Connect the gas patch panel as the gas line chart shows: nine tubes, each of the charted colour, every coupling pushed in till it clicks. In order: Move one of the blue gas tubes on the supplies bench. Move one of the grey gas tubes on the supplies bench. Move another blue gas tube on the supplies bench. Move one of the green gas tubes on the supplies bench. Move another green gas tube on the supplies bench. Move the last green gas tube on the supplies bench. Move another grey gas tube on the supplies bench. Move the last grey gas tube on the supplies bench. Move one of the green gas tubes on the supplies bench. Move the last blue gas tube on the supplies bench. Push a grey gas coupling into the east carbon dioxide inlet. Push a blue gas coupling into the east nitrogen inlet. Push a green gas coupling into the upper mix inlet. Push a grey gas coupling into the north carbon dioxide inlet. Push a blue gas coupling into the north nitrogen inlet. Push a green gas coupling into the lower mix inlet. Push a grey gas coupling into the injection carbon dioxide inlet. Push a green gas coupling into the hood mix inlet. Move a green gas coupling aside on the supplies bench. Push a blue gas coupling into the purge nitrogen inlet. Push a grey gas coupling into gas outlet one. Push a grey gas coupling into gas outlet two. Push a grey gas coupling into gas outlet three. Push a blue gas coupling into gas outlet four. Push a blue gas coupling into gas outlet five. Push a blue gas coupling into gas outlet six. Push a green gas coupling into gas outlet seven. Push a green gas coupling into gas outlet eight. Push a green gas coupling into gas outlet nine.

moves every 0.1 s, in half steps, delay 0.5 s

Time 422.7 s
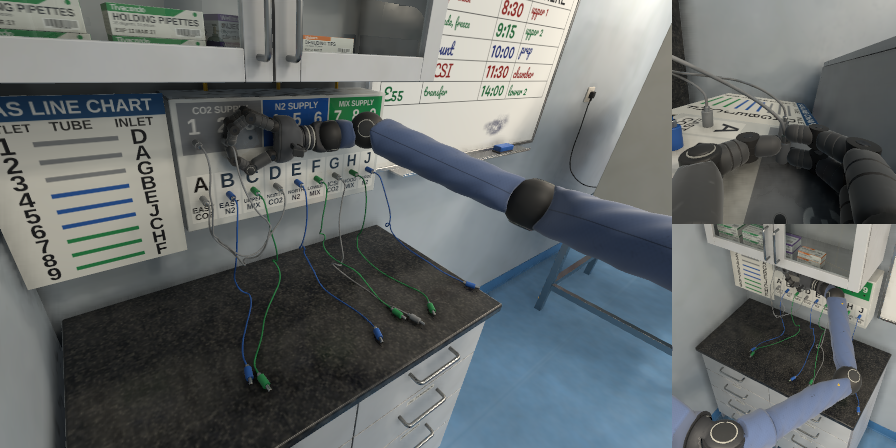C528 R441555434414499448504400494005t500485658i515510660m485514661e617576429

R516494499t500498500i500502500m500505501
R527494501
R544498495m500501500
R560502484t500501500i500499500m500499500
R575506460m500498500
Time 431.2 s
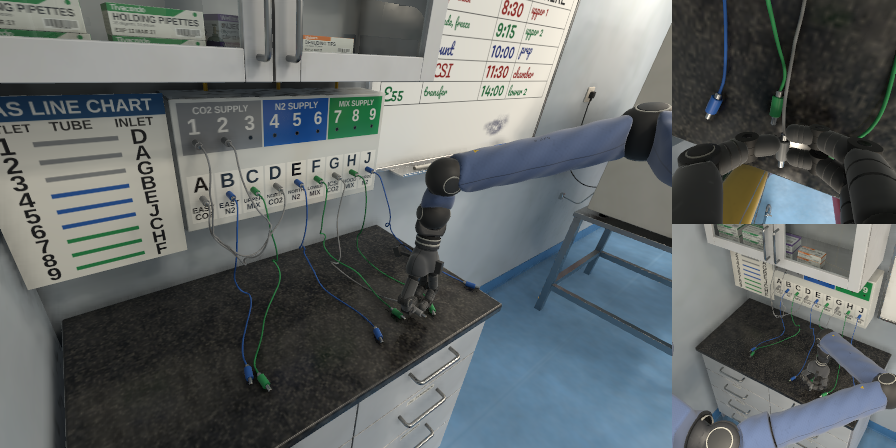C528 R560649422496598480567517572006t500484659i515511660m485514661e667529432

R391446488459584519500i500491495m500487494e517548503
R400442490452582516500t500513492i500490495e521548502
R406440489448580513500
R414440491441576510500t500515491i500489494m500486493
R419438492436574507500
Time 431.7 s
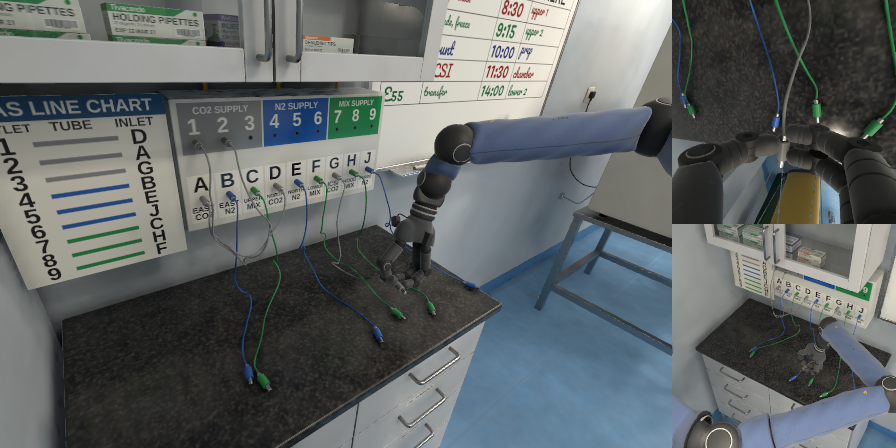C528 R539629418471591472590536526006t500484659i515510660m485514661e671530432

R425438493431568504500
R429436492429564500500t500516490i500488493m500485492
R435434491424558499500e502546500
R437432492420554498500t500517489i500487492m500484491
R442430494416548497500
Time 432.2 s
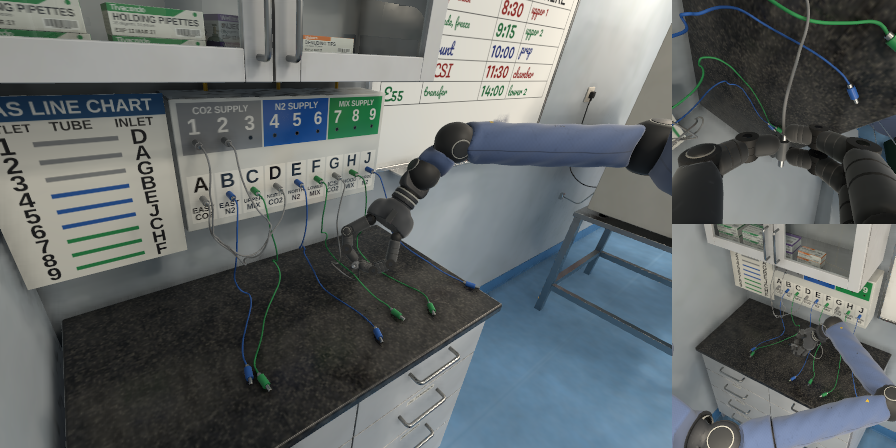C528 R514613416442573463577533445006t500484659i515510660m485513661e674541432

R446428495413544495500
R449424498413538493500t500519488i500486491m500483490
R449420500411532492500
R450416504409526492500e477562499
R451414510407520493500t500520487i500485491m500481490e473564497
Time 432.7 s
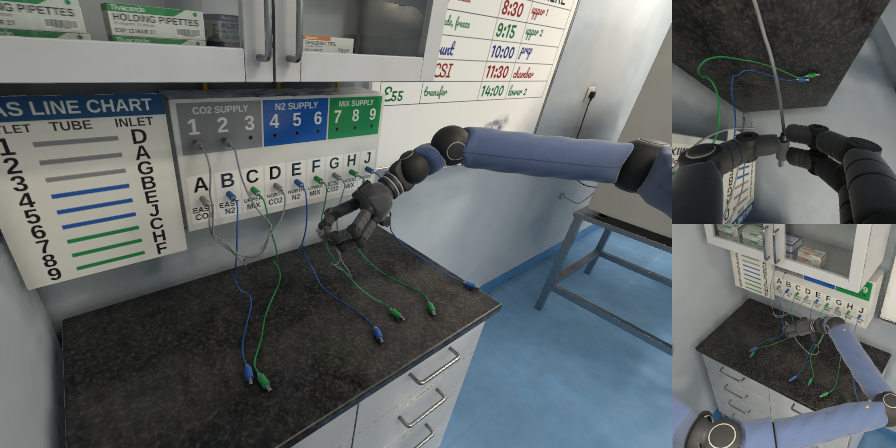C528 R497595414425549456537477410005t500484659i515510660m485513661e672552433

R447408521405514493500e459564498
R442410534411510492500e442568498
R430422557434506495500e424548499
R423440573461504498500
R427458574484502499500
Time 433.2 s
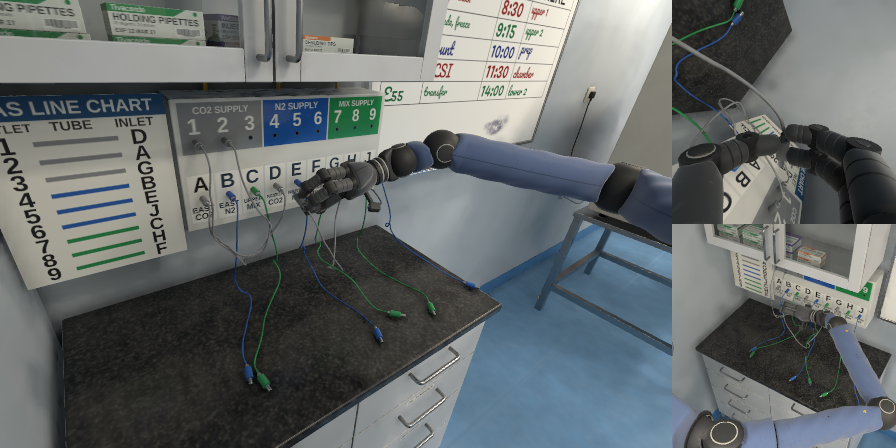C528 R483573415416520450509414449005t500484659i515510660m485514661e666566433

R442474563
R460488545
R475494530500502502500
R488496513
Rt500516490i500488493m500484492
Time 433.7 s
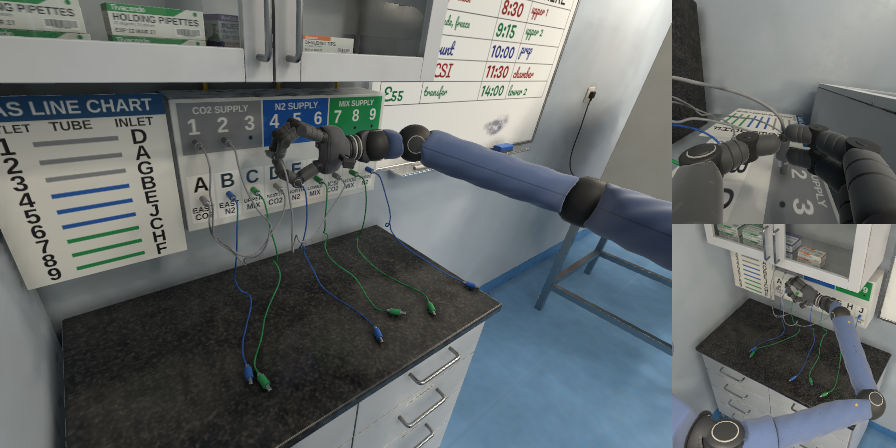C528 R465555430414500449501400497005t500484660i515510661m485513662e646572433

Rm500485492
hold
hold
hold
hold
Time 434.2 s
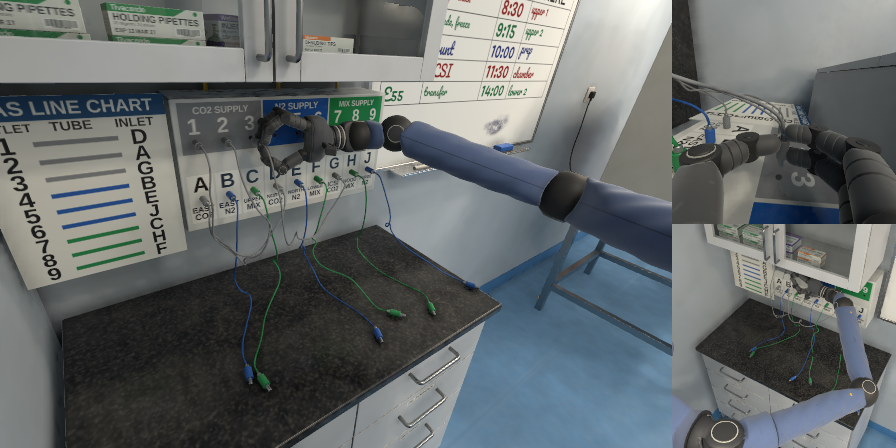C528 R459554437414500449502400497005t500484660i515510661m485513662e638571433

hold
hold
hold
hold
hold
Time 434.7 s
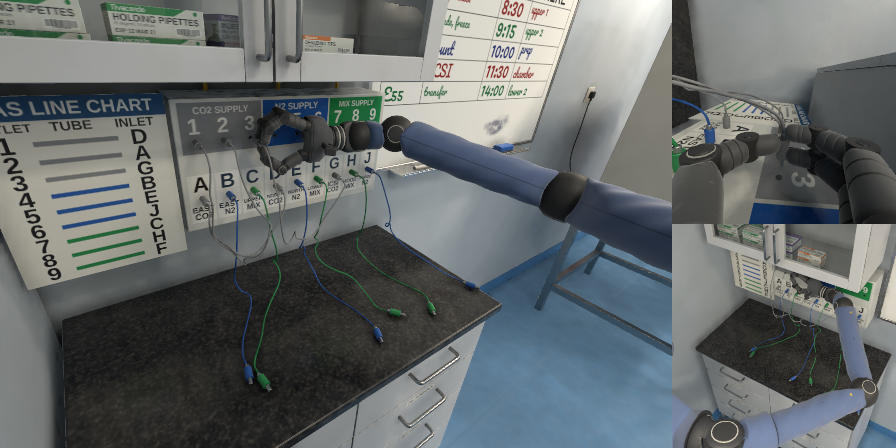C528 R459554437414500449502400497005t500484660i515510661m485513662e638571433

hold
hold
R499498506500506502500
R501498514502512502500
R498498513502510502500
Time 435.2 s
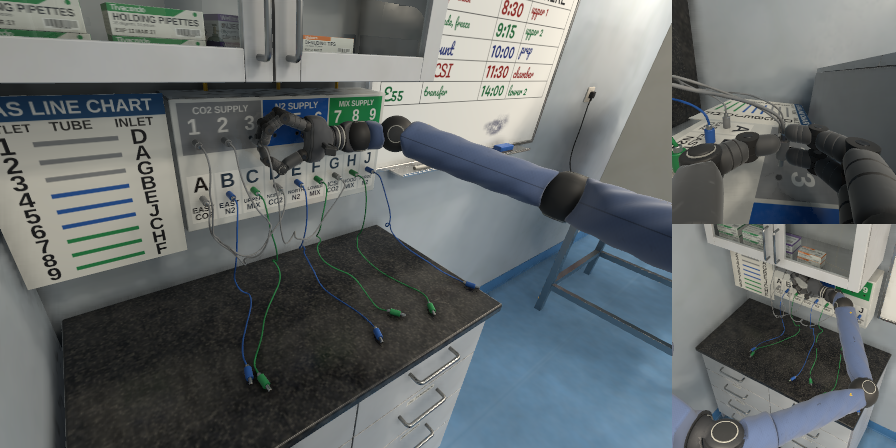C528 R459554437414500449502400497005t500484660i515510661m485513662e639571433

R495494505
R490498502500502500500
R490498500
R491496498
R493496497
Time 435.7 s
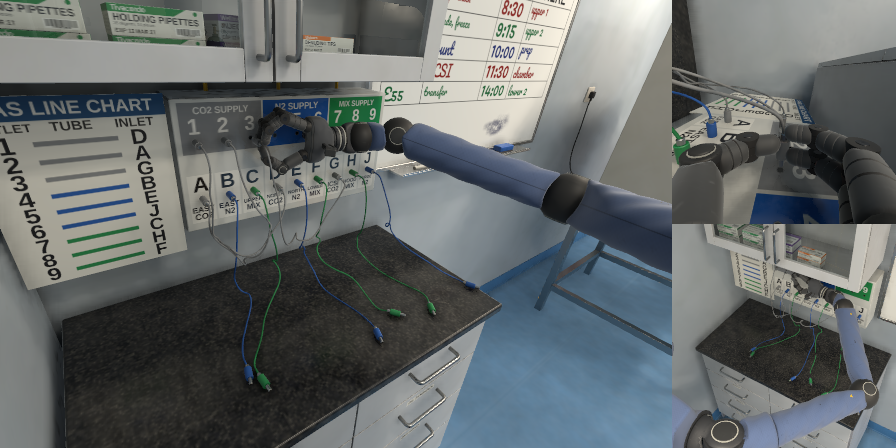C528 R459554440411499454503400496005t500484660i515510661m485513662e640572433

R496496499
R496496503
R497496505m500484491
R497496505t500518488i500486491m500483490
Rt500520486i500485490m500482489
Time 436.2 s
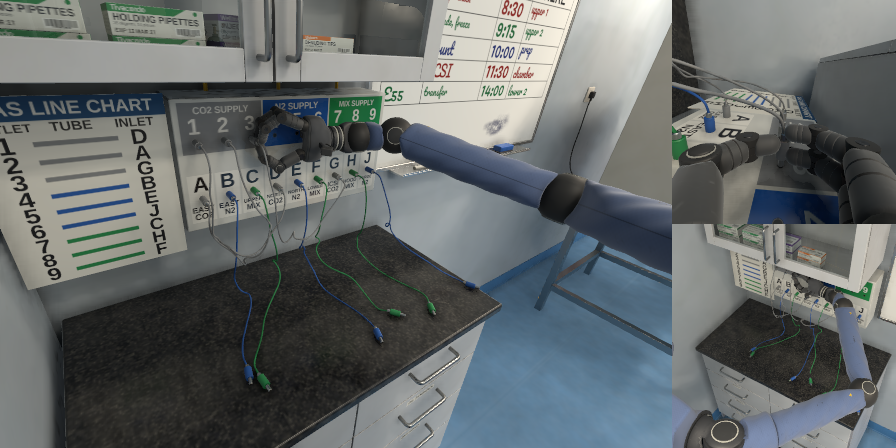C528 R457554441411499455503400496005t500484660i515510661m485513662e638572433

R498496500t500521486i500484490m500481489
hold
hold
R495496503
R493496507
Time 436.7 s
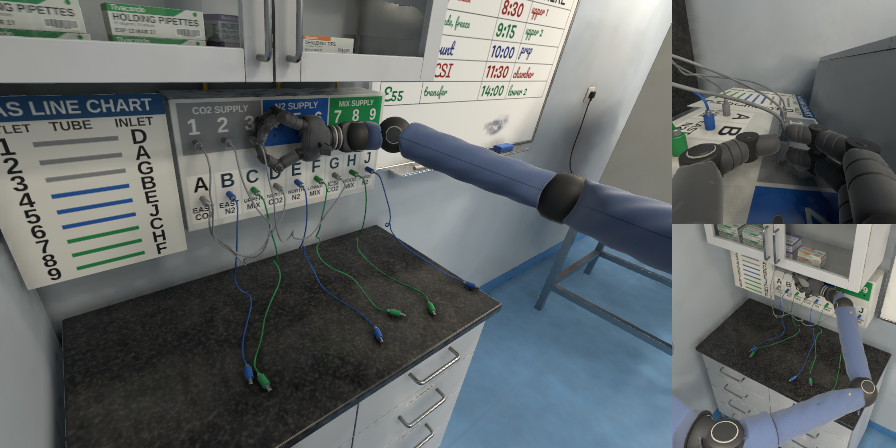C528 R456554442411499455503400496005t500484660i515510661m485513662e637572433

R491496508e488490500
R492496510
R490496512
R489496515
R491496514
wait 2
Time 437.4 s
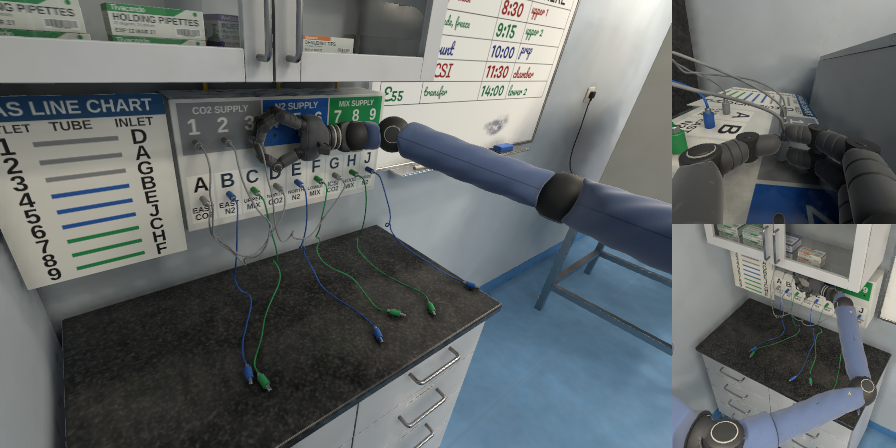C528 R456554443411499455503400496005t500484660i515510661m485513662e636570433

hold
hold
hold
R495496503
R496496501t500515490i500491493m500487492
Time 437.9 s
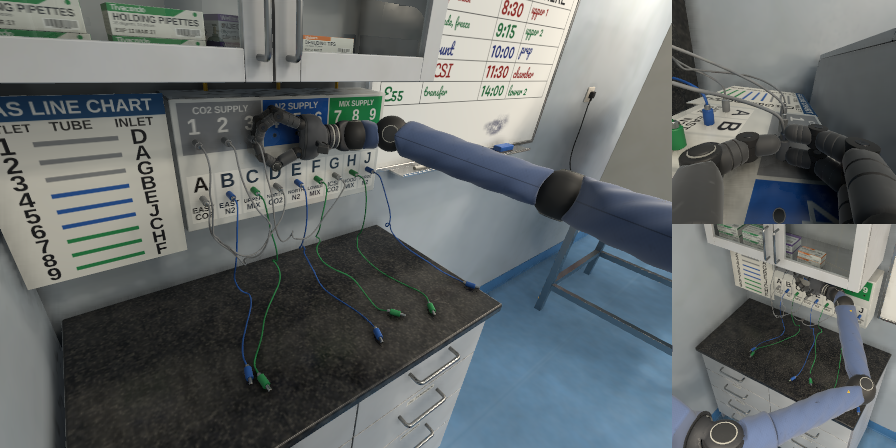C528 R455554444411499455503400496005t500484660i515510661m485513662e635570433

R498496500t500503496i500503497m500499496
Rt500494500i500511499m500508498
R500496500t500492500i500512500m500509499
R505496497t500491501i500511501m500509500
R516494499t500496500i500504501m500507501
R528494498t500500499m500505500
R543498491m500500501
R557500478t500501500i500499500m500498500
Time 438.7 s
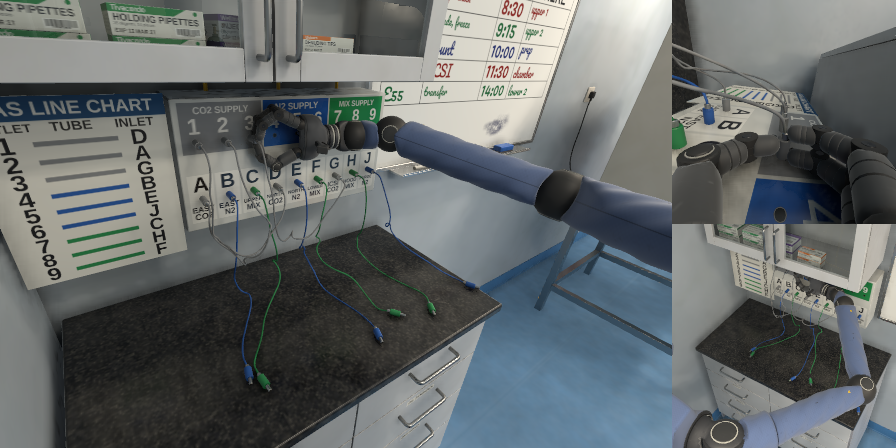C528 R454555444411499455503400496016t500480659i515518659m485517659e635570433

R571502459
R577504437
R576512413506498501500e594516491
R565518397517498503500e586506491
R530530386540494506500e548488496
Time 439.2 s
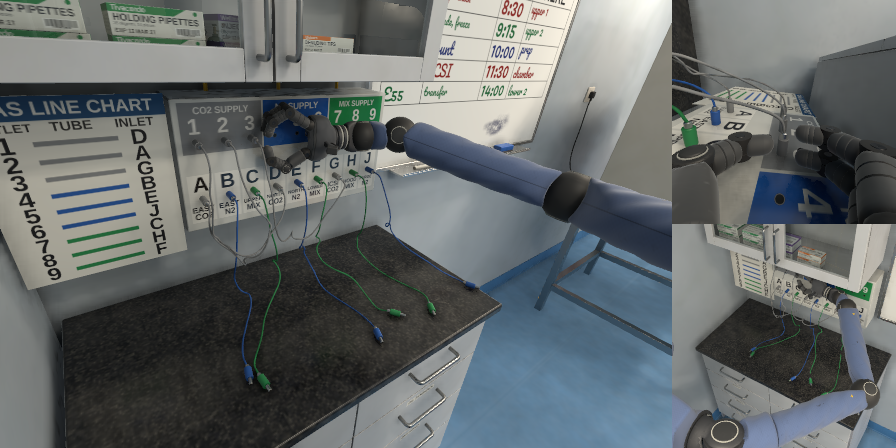C528 R463555443411499455503400496024t500477658i515522660m485523660e644572433

R492544379559490508500e503476504
R460552384571484510500e463466510
R447560390578480511500e441458512
R444562395580472510500
R447566401581468506500
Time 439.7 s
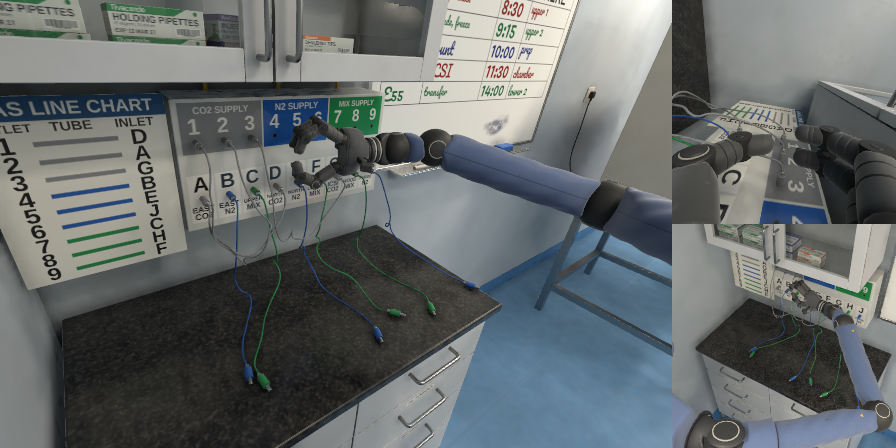C528 R480559422411503455506402482023t500477659i515522660m485522660e665573432

R452572404580462504500
R455576409580456502500
R458582417577448498500e378408494
R464582426574444495500e370390484
R475584436572440491500e366384472
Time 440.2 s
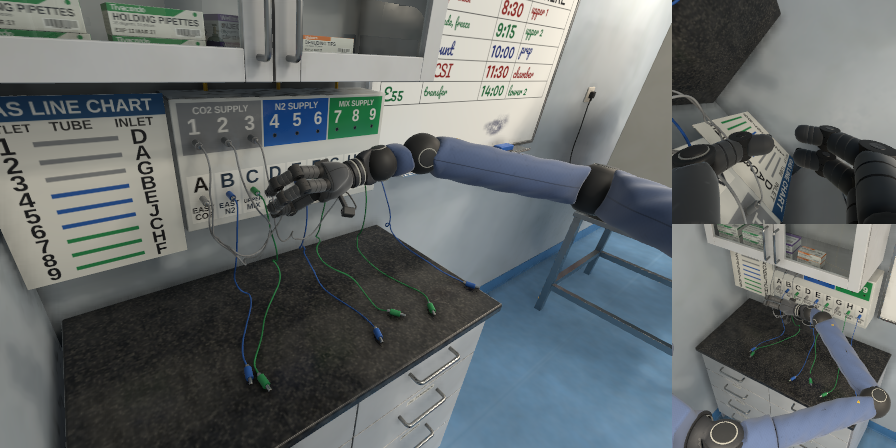C528 R468578391421530447528441424023t500477659i515522660m485522660e650562435

R485582446569438488500e357386458
R492574461564434485500e352398447
R498568472560434482500e351426439
R503562483553434479500e353434428
R506550491549436478500
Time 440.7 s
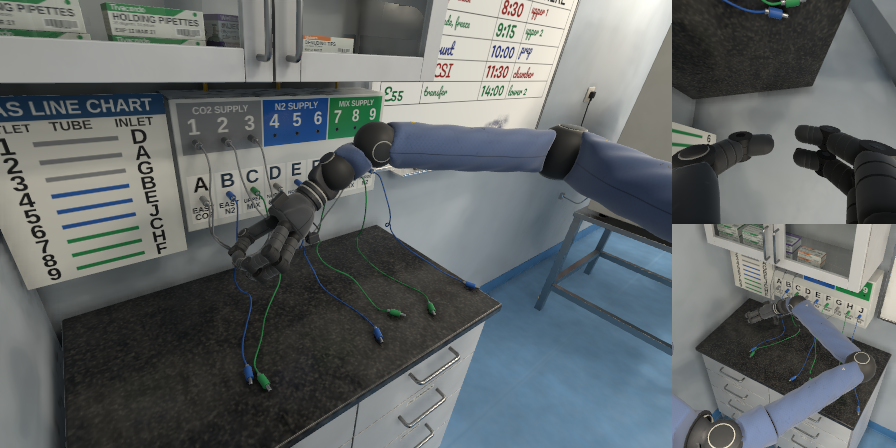C528 R460600373444562445564490424023t500477659i515522660m485522660e619539431

R506540499542438477500
R505534503538442476500
R504530507534444475500
R502528512531444473500
R501526516527446474500
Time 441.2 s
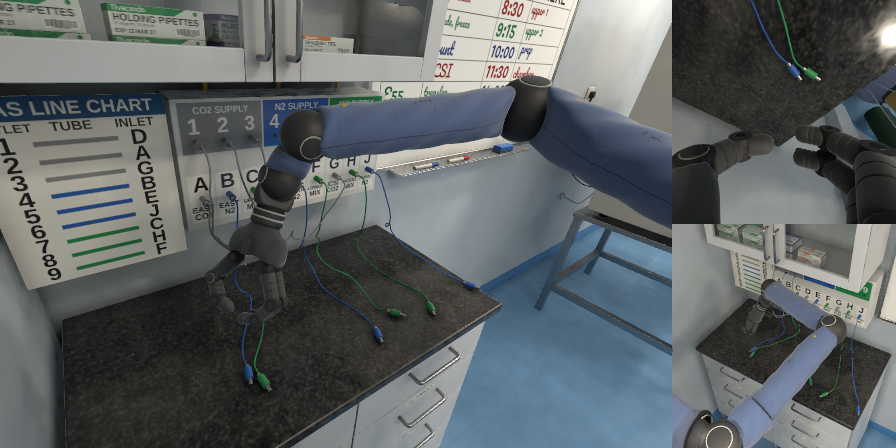C528 R461619368483591462596507474023t500477659i515522660m485522660e585518415

R497528513522456477500
R498534509515470485500
R498530502511482492500
hold
hold
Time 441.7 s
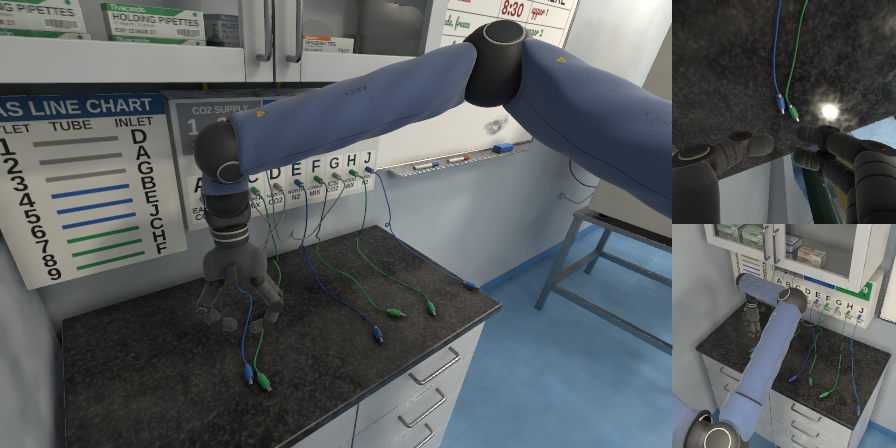C528 R463627373516598489596487525023t500477659i515522660m485522660e554502386

R502498498
hold
hold
hold
R499500496
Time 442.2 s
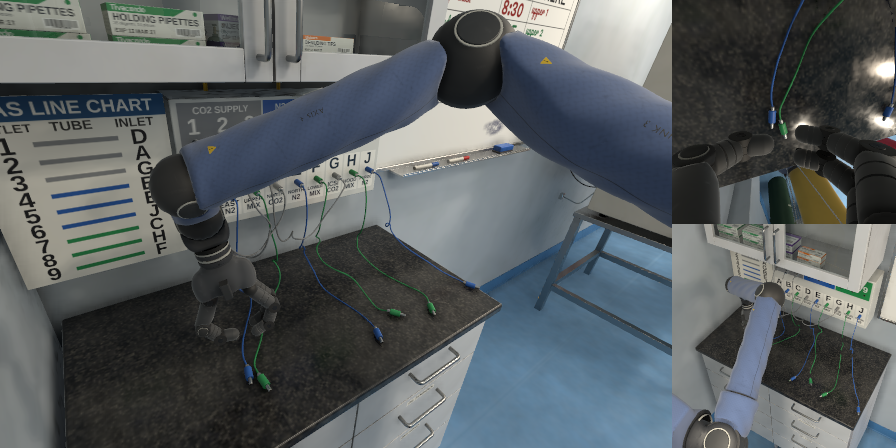C528 R463632375524597499590478538023t500477659i515522660m485522660e545503375

R501500496
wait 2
R498500498
R488510502497500507500
R475526509497500513500
R465544517496500519500
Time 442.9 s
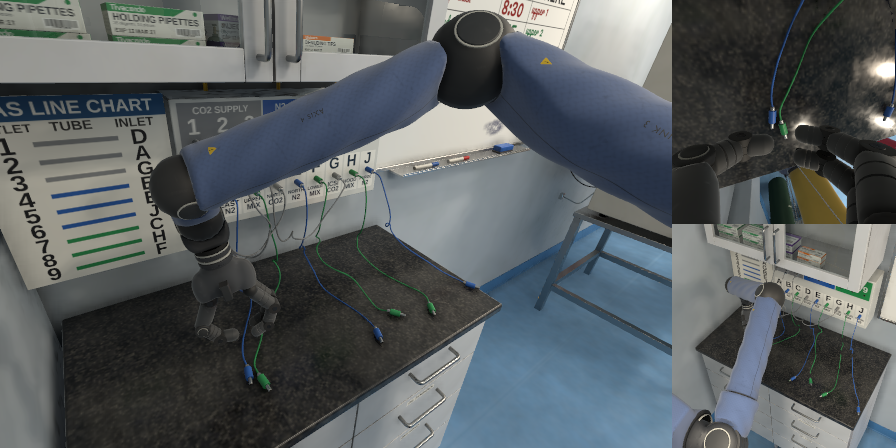C528 R463633375524597499590478538023t500477659i515522660m485522660e545503376

R457560519495500526500
R463572518495500526500
R479578517496500521500
R508562521
R534538526499500506500
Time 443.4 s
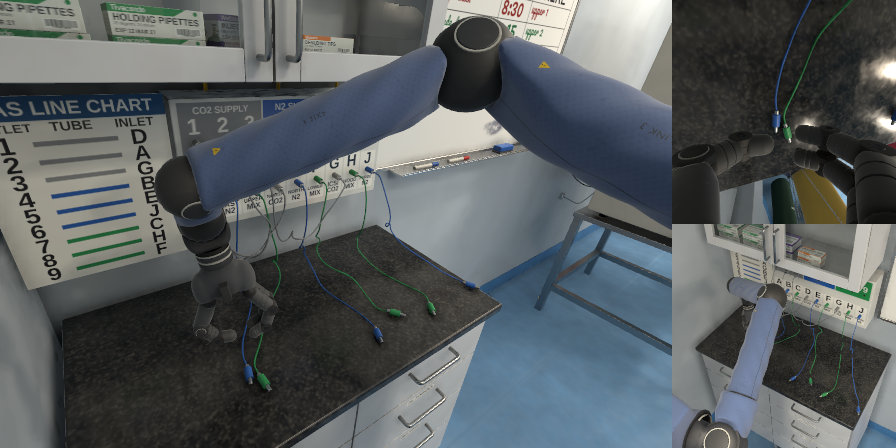C528 R459637376519598497591484538023t500477659i515522660m485522660e546508380

R530528518
R514528507
R498524498
R495516497
R504508497
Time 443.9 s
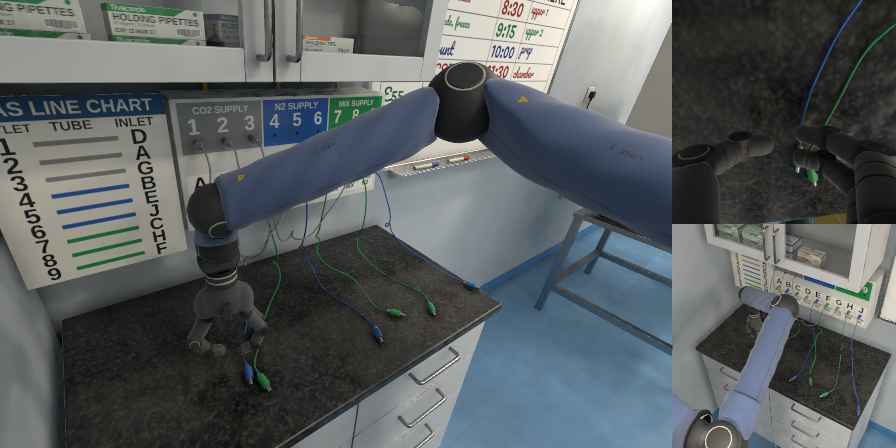C528 R454654382504600494592499539023t500477659i515522660m485522660e553519392

R510500500
R515496503
R515496505
R513498503
R510498498
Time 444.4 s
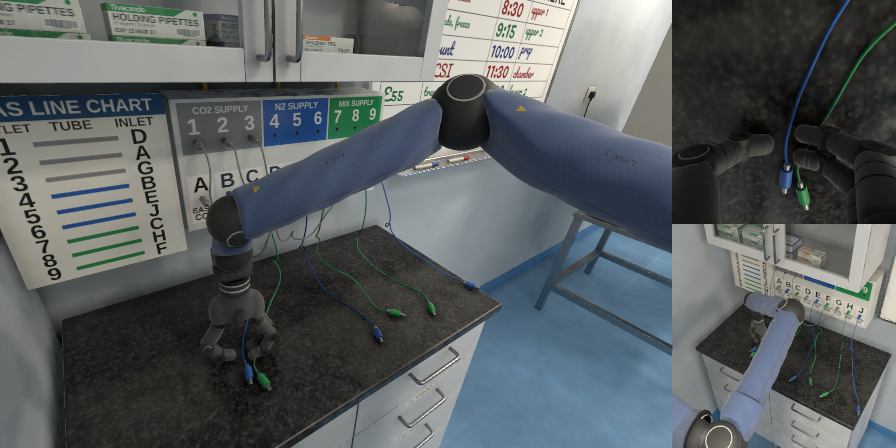C528 R456661384503600493592500539023t500477659i515522660m485522660e553523393

R506498491
R505498483e495500495
R505498473
R507498466
R507498466
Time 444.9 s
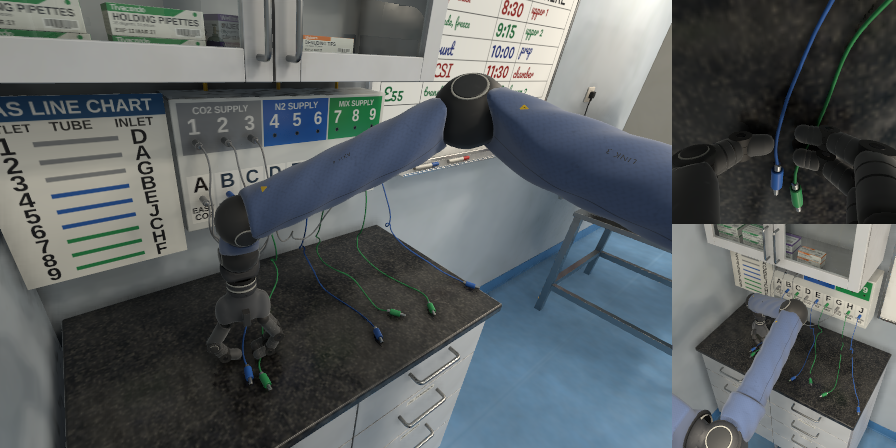C528 R460661385503600493592500539022t500477659i515521660m485522660e556522396

R508496468
R507496472m500500501
R504498479
R501500485
R498498492
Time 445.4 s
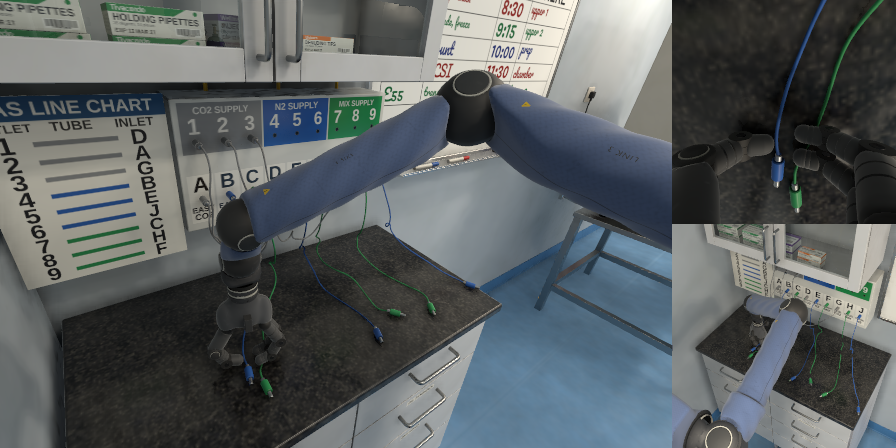C528 R461661380503600494592500539022t500477659i515521660m485522660e556520395

R497498496
Rm500499500
Rm500499499
hold
hold
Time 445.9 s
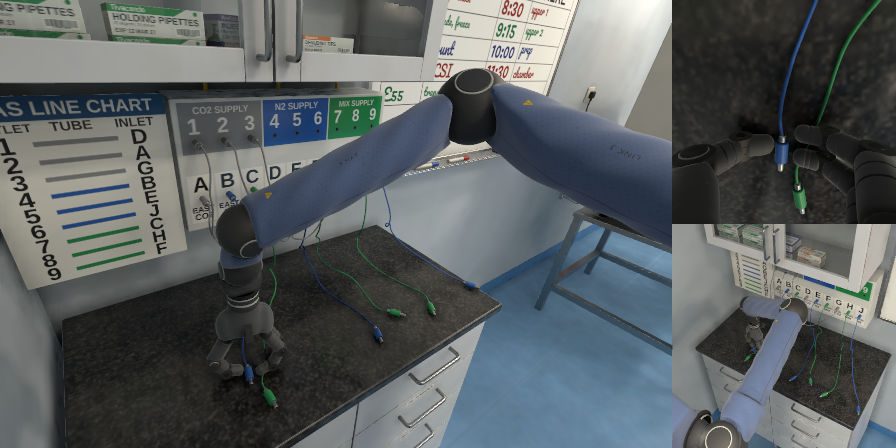C528 R463661375503600494592500539022t500477659i515521660m485522660e556520395

hold
hold
R501498496
R503500495t500504500i500496500m500496500
Rt500505500i500495500
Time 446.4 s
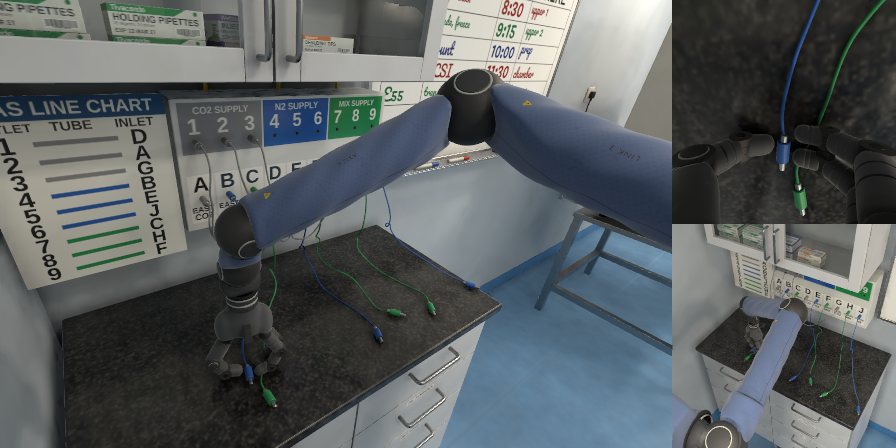C528 R462661375503600494592500539022t500477659i515521660m485521660e556520395

Rm500496501
Rt500504500i500495501m500496501
Rt500503500i500495500m500495500
Rt500498500i500495500m500501500
Ri500495500m500501500
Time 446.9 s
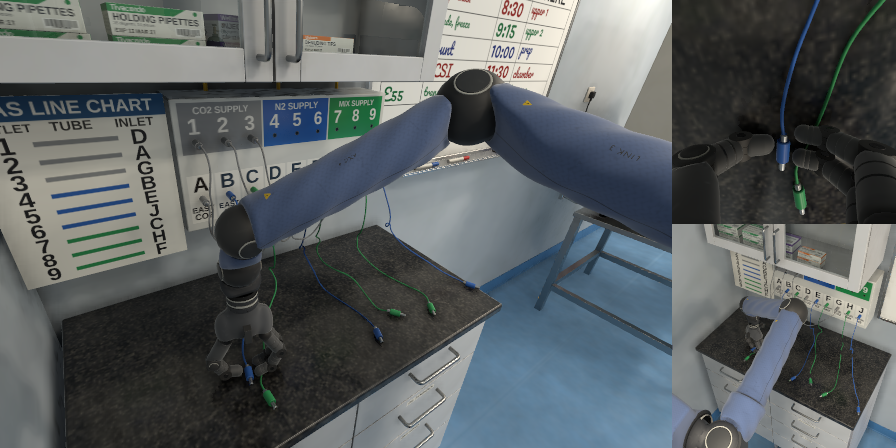C528 R463661375503600494592500539018t500479659i515520660m485519660e556520395

Rt500503498i500498499m500497499
Rt500512494i500493496m500491496
Rt500518490i500489493m500486493
Rt500517490i500487493m500486493
R499494496i500487492m500485492
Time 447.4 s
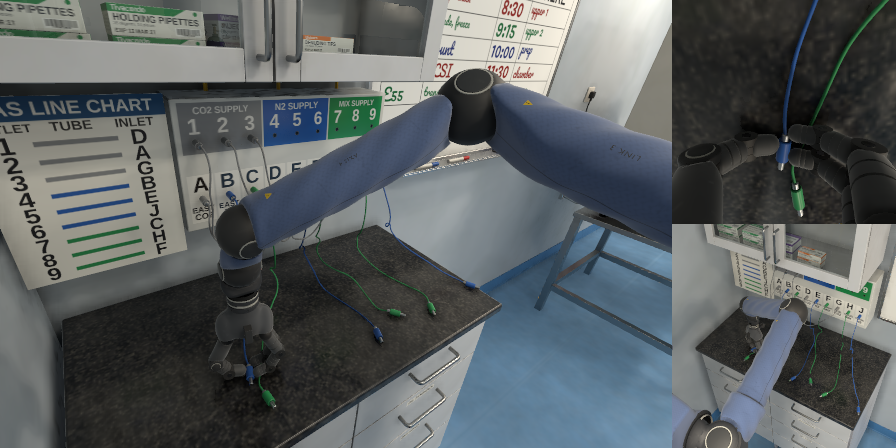C528 R463661375503600494592500539011t500481659i515513660m485516660e556520395

R499490496t500516490i500486492m500484492
R500486498t500515491i500487493m500485493
R502484498t500512493i500489494m500488494
R502476498i500490495m500489495
R500472498t500512493
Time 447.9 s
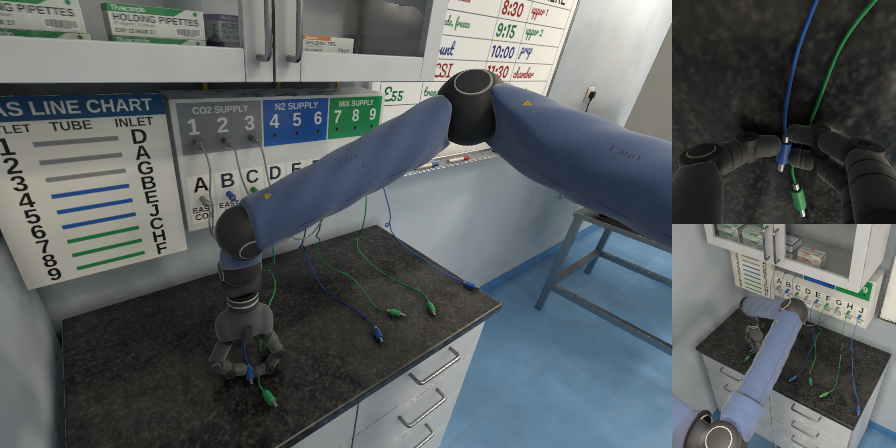C528 R463661375503600494592500539006t500485657i515512659m485515659e556520395

R500480498m500488494
hold
hold
hold
R476480482
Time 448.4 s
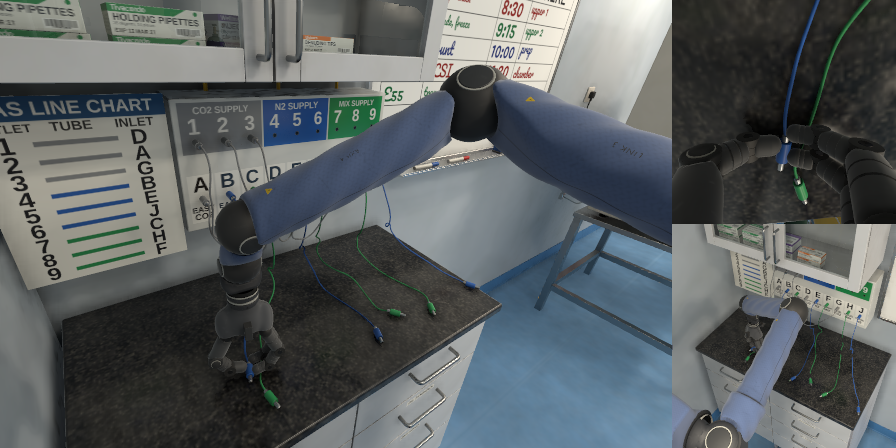C528 R463657375503600494592500539006t500485658i515512660m485515660e557517395

R457456468498504502500
R461418467492524510500t500513493i500488494m500487494
R484388481484546520500t500512493i500489494m500488494e574474554
R497374495473562526500t500513493i500488494m500487494e613478581
R501382494466568525500t500516490i500486492m500485492e624502587
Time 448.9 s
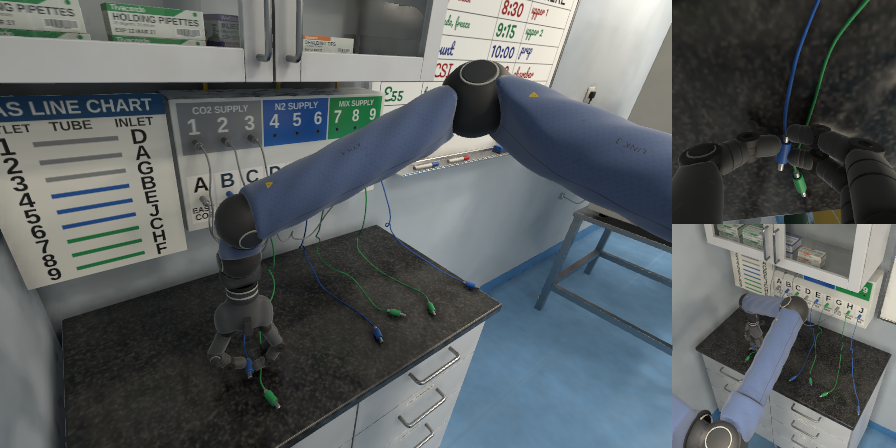C528 R461655374503600493592500539006t500485658i515512660m485515660e556517394

R499386496458572523500t500518489i500485491m500484491
R499378496451574522500
R505372505447574519500i500485491
R511370512440574518500m500483491e639566571
R519376523433570514500
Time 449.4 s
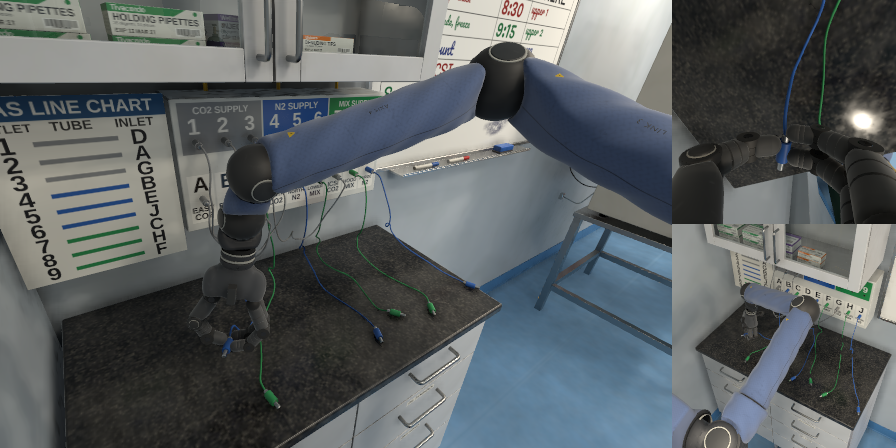C528 R455626368479595478598520491005t500485658i515511660m485514660e574511407

R527382533429566511500
R538390545424562507500
R546398554420556506500
R554410566417550505500e635598523
R564420575414546501500e634598515
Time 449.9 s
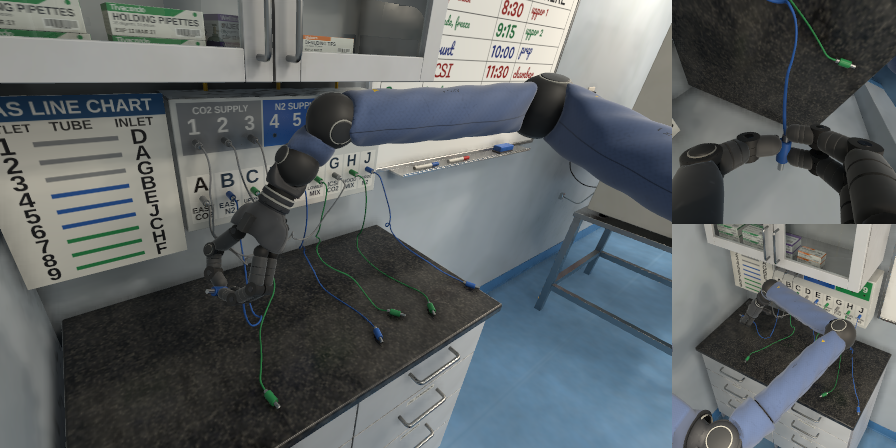C528 R456597370449577461570512430005t500486658i515511660m485514660e608524426

R572430583410540500500e634598505
R580438590410532498500e627600494
R580448600411524496500e610592490
R575450605414518497500e595582485
R559458610420512496500
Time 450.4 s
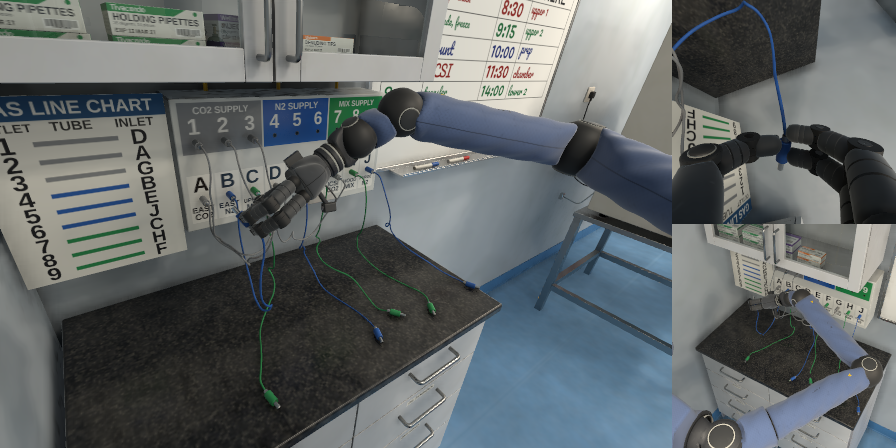C528 R467571386425545451528455415005t500486658i515511660m485514660e642547435

R539464619428508496500
R498476621449504498500
R454494614471502500500e434522505
R430502596e410498510
R434504577
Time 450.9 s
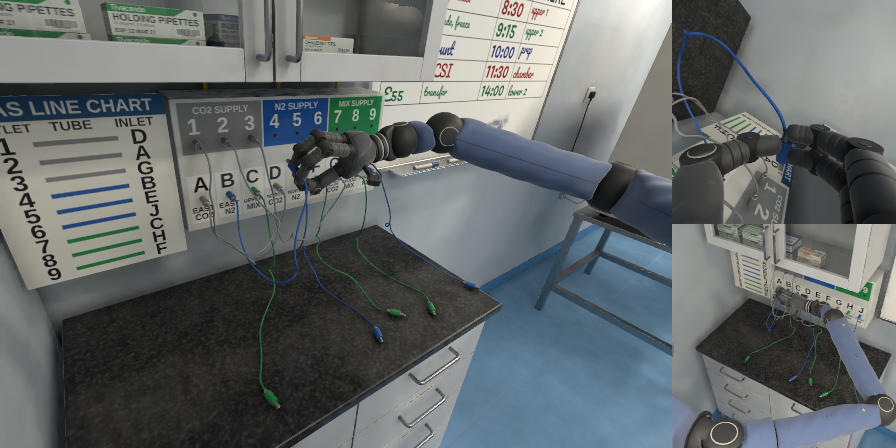C528 R485556413415511448509406467005t500486658i515511660m485514660e667567433

R454500556
R471498539
R486496519
R493496506t500515491i500487493m500486493
R498498498t500513493i500489494m500488494
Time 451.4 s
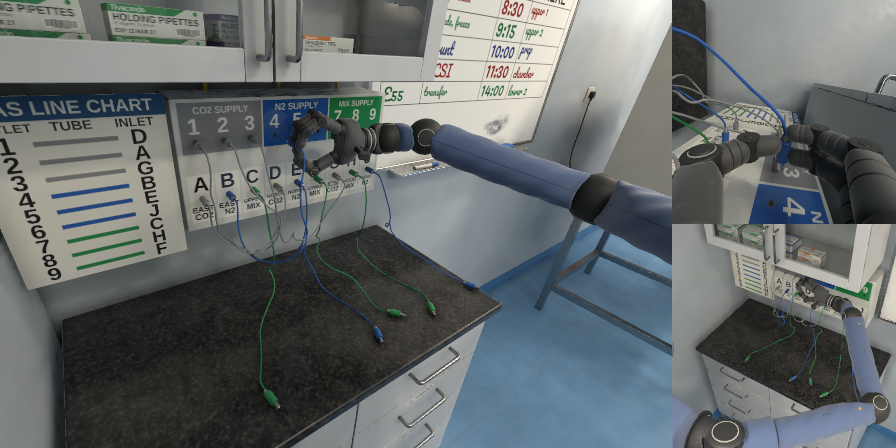C528 R475555440415499448506401491005t500486658i515511660m485514660e653570434

hold
hold
hold
hold
R501494496
